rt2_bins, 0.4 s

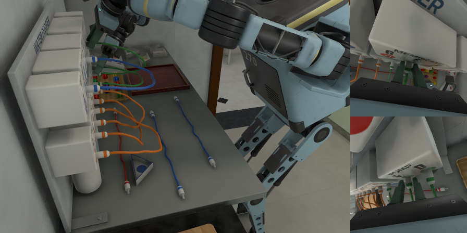R 678 -124 1007, 57 40 -72, 0 -87 -49, 23. L 682 -56 1138, 56 -24 -80, -1 -96 28, 22. Base. Camera 655 799 1409, -23 -80 -56, -96 27 1

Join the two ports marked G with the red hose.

0 117 121 139 127 132 128 190 117 132 141 128 128 128 190 128 128 128
